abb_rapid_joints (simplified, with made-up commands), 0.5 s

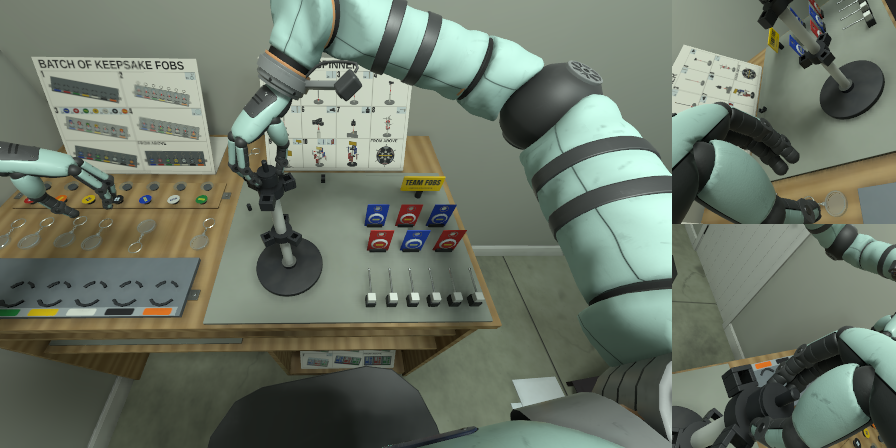R joints 93 38 -60 88 -86 91 111, 418 31 290, -4 -1 -100, -38 92 1, 22, tips 14 22 104, 19 56 105, 5 56 105. L joints 40 72 -8 105 139 -106 1, 435 302 250, -1 0 -100, -35 94 0, 31, tips 13 -18 105, 20 -61 106, 6 -61 106. Torso joints 291. Base. Head -10 48. Camera 112 -12 552, 60 -12 -79, -18 -98 2
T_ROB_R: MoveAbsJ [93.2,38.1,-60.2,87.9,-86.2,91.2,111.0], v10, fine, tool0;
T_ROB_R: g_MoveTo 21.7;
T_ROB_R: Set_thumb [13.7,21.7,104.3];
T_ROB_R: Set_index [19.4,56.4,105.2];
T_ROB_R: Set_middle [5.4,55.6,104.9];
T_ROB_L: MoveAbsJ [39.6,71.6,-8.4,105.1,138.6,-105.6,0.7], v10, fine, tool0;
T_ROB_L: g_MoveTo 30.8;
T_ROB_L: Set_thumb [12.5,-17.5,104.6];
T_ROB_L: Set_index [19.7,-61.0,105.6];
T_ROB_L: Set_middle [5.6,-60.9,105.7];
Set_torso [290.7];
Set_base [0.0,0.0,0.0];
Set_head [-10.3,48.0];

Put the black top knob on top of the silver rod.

T_ROB_R: g_MoveTo 36.4;
T_ROB_R: Set_thumb [12.5,14.6,104.7];
T_ROB_R: Set_index [19.6,63.2,105.4];
T_ROB_R: Set_middle [5.4,63.8,105.3];
T_ROB_L: Set_thumb [12.7,-17.6,104.7];
T_ROB_L: Set_index [19.7,-60.8,105.5];
T_ROB_L: Set_middle [5.6,-61.0,105.6];
